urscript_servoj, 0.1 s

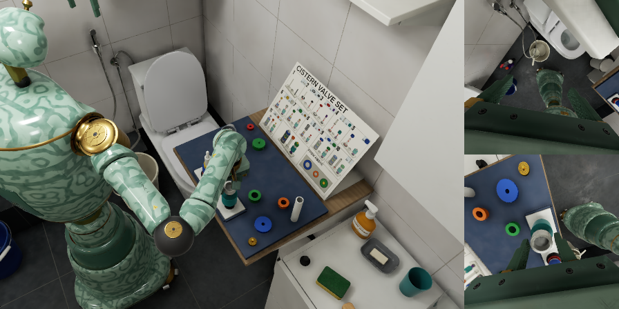R joints 113 117 -108 126 -136 116 96, 222 -512 142, 0 0 -100, -82 57 0, 49. L joints 135 38 -112 84 162 -121 83, 478 246 392, 0 0 -100, 0 -100 0, 110. Torso joints 420. Base. Camera -319 -826 1115, 53 30 -79, 50 -87 1
servoj([1.9648, 2.0464, -1.8851, 2.1981, -2.3777, 2.0182, 1.6712]) # right
rq_move(141) # right
servoj([2.3533, 0.6683, -1.9632, 1.4606, 2.8327, -2.1206, 1.4499]) # left
rq_move(0) # left
set_torso([0.420])
set_base([0.000, 0.000, 0.0000])

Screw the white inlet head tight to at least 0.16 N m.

servoj([1.8795, 2.0392, -1.8281, 2.1984, -2.3257, 1.9592, 1.2301]) # right
servoj([2.3570, 0.6668, -1.9637, 1.4579, 2.8371, -2.1241, 1.4510]) # left
set_torso([0.418])
set_base([0.000, 0.000, 0.0005])
